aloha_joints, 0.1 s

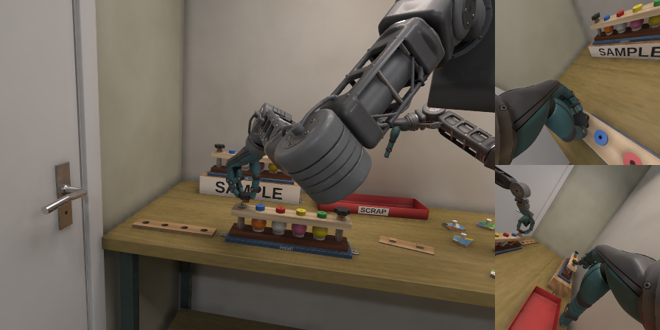R joints -29 2 30 139 72 -74 -54, 355 -261 1097, 38 32 -87, 67 55 50, 96, tips 15 -12 123, 21 106 124, 4 106 125, -13 107 122. L joints -2 49 -23 124 21 -71 50, 440 263 990, -6 -7 -100, -99 -12 7, 30, tips 15 -23 124, 24 -68 125, 6 -67 125, -10 -43 56. Torso joints 527. Base. Camera -194 872 1263, 70 -68 -22, -68 -73 6
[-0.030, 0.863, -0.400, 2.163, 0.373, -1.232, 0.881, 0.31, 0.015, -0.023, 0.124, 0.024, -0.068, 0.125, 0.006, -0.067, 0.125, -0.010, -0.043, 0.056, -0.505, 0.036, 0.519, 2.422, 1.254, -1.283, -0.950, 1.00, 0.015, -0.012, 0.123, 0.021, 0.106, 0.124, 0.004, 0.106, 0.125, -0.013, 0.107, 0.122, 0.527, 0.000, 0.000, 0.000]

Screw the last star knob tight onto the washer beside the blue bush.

[-0.030, 0.863, -0.401, 2.164, 0.373, -1.235, 0.881, 0.15, 0.018, -0.050, 0.116, 0.022, -0.054, 0.121, 0.006, -0.055, 0.121, -0.010, -0.042, 0.056, -0.505, 0.036, 0.519, 2.422, 1.255, -1.284, -0.950, 1.00, 0.015, -0.012, 0.123, 0.021, 0.106, 0.124, 0.004, 0.106, 0.125, -0.013, 0.107, 0.122, 0.527, 0.000, 0.000, 0.000]
